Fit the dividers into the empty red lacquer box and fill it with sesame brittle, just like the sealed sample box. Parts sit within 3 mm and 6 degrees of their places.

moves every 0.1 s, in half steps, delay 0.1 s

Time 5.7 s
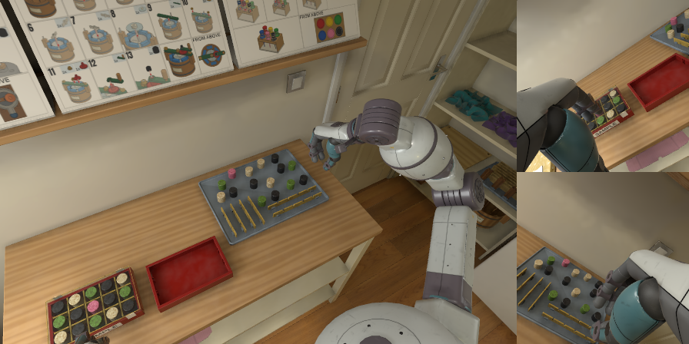C548 R548660406499600501453499588020t521538653i534578654m509578654e650677390 L422687272499600500548500412119t521514652i530370654m506370654e425689150

R499464502e492472499 L500464500e519436482
R499464502e491470500 L499464502e519436482
R499460502e489470500 L497460501e523426482
R499464502e488472501 L499462502e526422481
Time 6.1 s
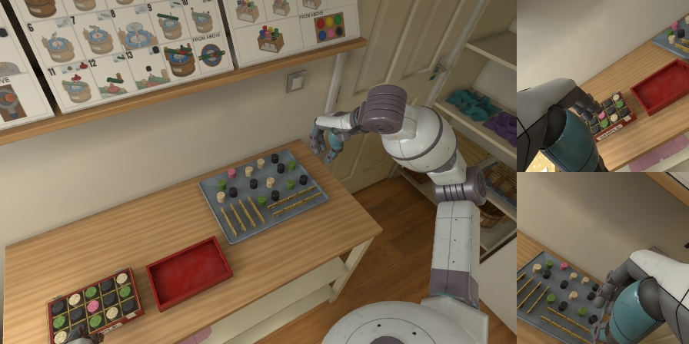C548 R548652406499600501453499588020t521538653i534578654m509578654e648670390 L422678273499600500548500412119t521514652i530370654m506370654e428675147

R499474502498500499500e494476499 L500472500e532422477
R499490502e495490502 L499488502e530440481
L497498501501498498500e518470488
hold
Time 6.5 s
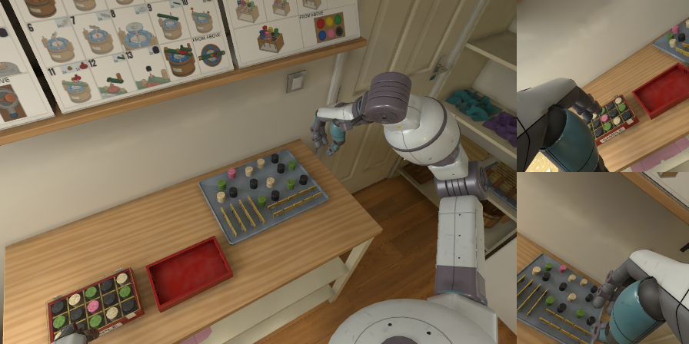C548 R548646406500600500453500588020t521538653i534578654m509578654e647666390 L421673273499600500548500412119t521514652i530370654m506370654e434660143

R497498501 L498498499
hold
hold
R501498498
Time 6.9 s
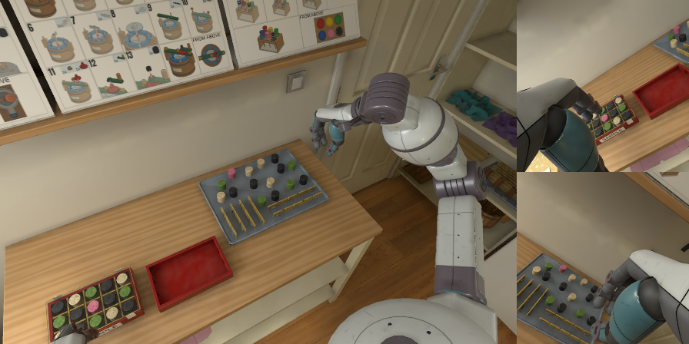C548 R547647406500600500453500588020t521538653i534578654m509578654e647667390 L421673273500600500548500413119t521514652i530370654m506370654e435659142

R496500498497500503500
R489504495495500507500
R484508491492500508500e505500498
R480510487489500510500e511498496
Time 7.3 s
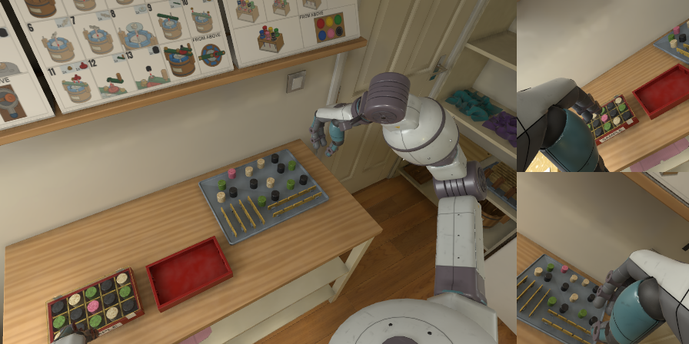C548 R547647406498600498453501588020t521538653i534578654m509578654e646667390 L421673273500600500548500413119t521514652i530370654m506370654e435659142

R478510481485500515500e508502497
R472510479479502517500e510506498
R469512476476502520500e513502495
R464512471471504522500e518506495
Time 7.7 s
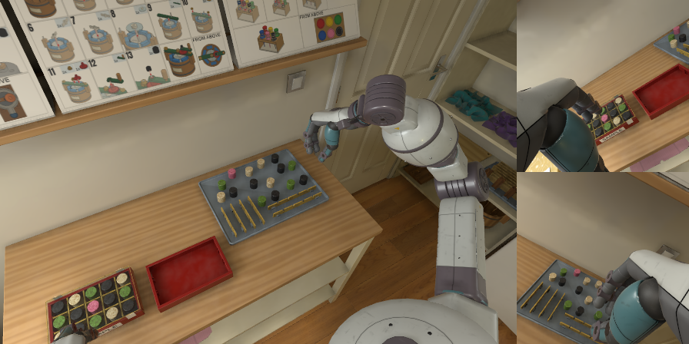C548 R541649402489599488453505588020t521538653i534578654m509578654e648667390 L421673273500600500548500413119t521514652i530370654m506370654e435659142

R461510463467504525500e515508496
R459508458460506526500e515510496
R458504456455508528500e520510494
R459498454448510530500e523512493
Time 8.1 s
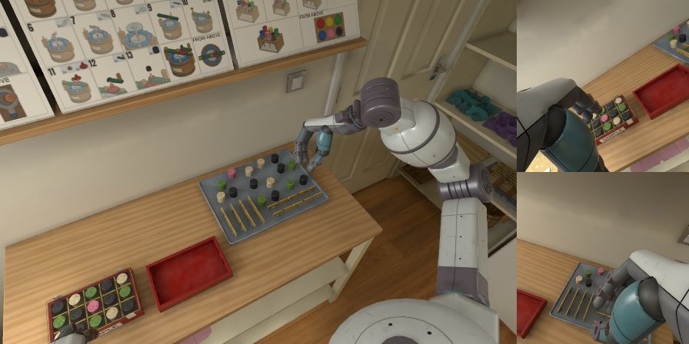C548 R533651394473590467454518587020t521538653i534578654m509578654e651668389 L421673273500600500548500413119t521514652i530370654m506370654e435659142

R460490452441514529500e523512493
R462484453435516528500e521510492
R463476455429518528500e524512491
R467466461421520527500e526514490
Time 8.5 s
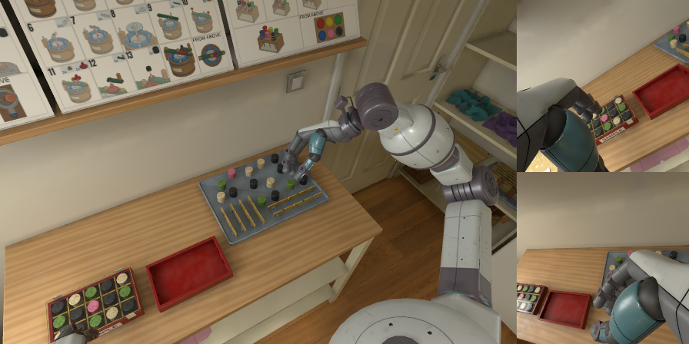C548 R523648383453565440456542580020t521538653i534578654m509578654e655670387 L421673273500600500548500413119t521514652i530370654m506370654e435659142

R470456469413522523500e526514490
R475450482408524521500e527512488
R477446497402526518500e530514487
R484440512397528516500e528512486
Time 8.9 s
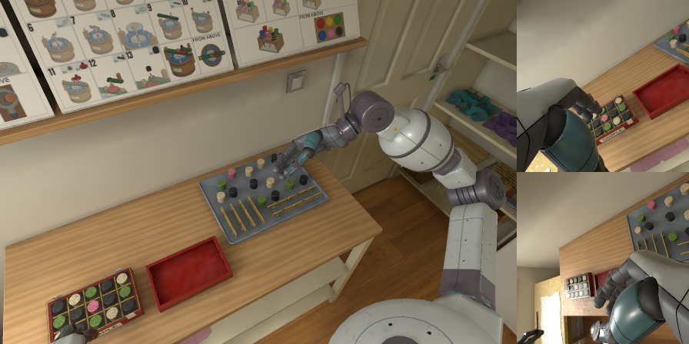C548 R516638376435514426457574552020t521538653i534578654m509578654e660672385 L421673273500600500548500413119t521514652i530370654m506370654e435659142

R488440532390528513500e531514485
R495446552387526509500e529514484
R499452572381524507500e529514484 Le501498498
R505466589377524507500e531514485
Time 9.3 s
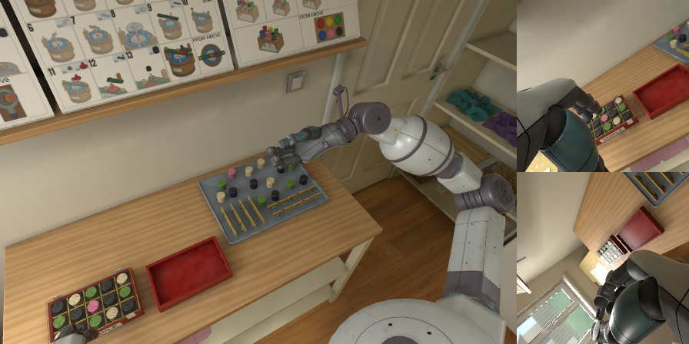C548 R513623382423459451454589497020t521538653i534578654m509578654e665674383 L421673273500600500548500413119t521514652i530370654m506370654e435659142

R508482606375524506500e531516485
R516498618373522506500e531512485
R519518626370520507500e529514484
R524536630368520508500e529510484
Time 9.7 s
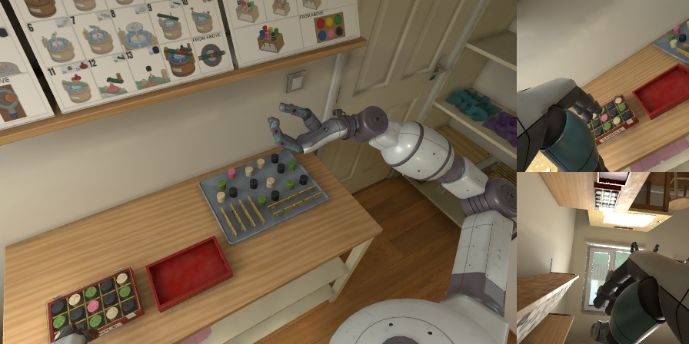C548 R514618406423438513445556439020t521538653i534578654m509578654e671677380 L421673273500600500548500413119t521514652i530370654m506370654e435659142

R525558629367522510500
R524572620372522509500
R520586605380522511500
R515590590390524511500
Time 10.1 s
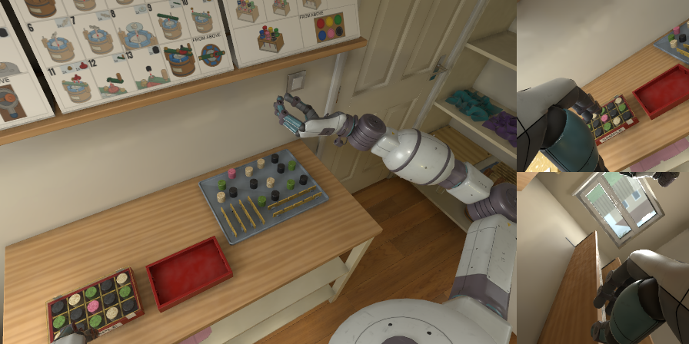C548 R520630434432473568433486427020t521538653i534578654m509578654e675678377 L421673273500600500548500413119t521514652i530370654m506370654e435660142

R510596572399526511500
R506594555406526509500
R506598542414528506500e493496506
R506598531422528503500e490490507
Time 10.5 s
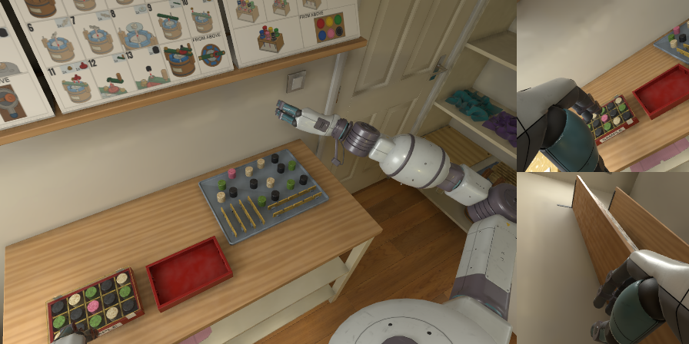C548 R523651450445524580427439468020t521538653i534578654m509578654e675679377 L421673273500600500548500413119t521514652i530370654m506370654e435660142

R508598521428530501500e487490510 L500500500
R511606514431530498500e487496510
R516608509436530496500e490496509
R522610505440530493500e490496509
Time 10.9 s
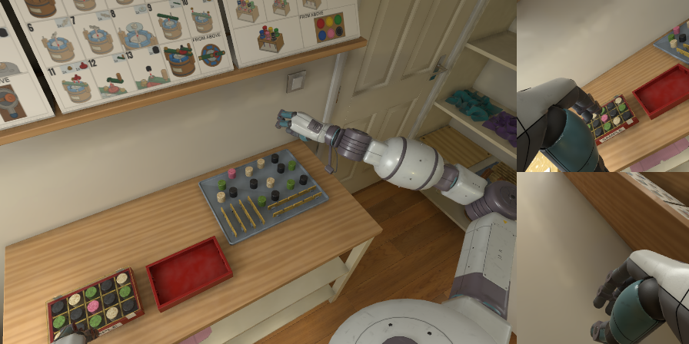C548 R525673454459562567427434517020t521538653i534578654m509578654e673678378 L421673273500600500548500413119t521514652i530370654m506370654e435659142

R527610499445532491500e490498507
R531608494448530488500e490498507
R535608489451528487500e493498506
R537602486455526487500e494500504
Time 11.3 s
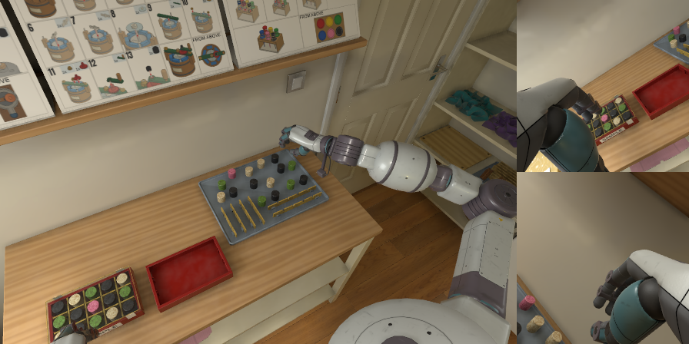C548 R531697453475586544433452556020t521538653i534578654m509578654e671678379 L421673273500600500548500413119t521514652i530370654m506370654e435659142

R538594484461524485500e493500506
R537584481465522485500e491500505
R535574480469520486500e494502504
R530562481473518488500e494502504
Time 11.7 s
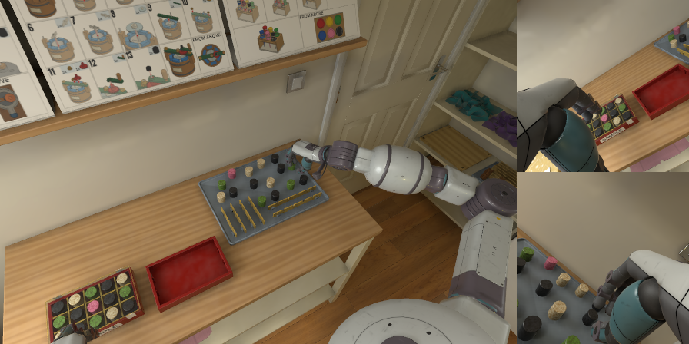C548 R540717449489597520441477578020t521538653i534578654m509578654e671678380 L421673273500600500548500413119t521514652i530370654m506370654e434660142

R528552482477514488500e494502504
R522542484481510489500e494500504
R516532488486508492500
R513520490492506494500
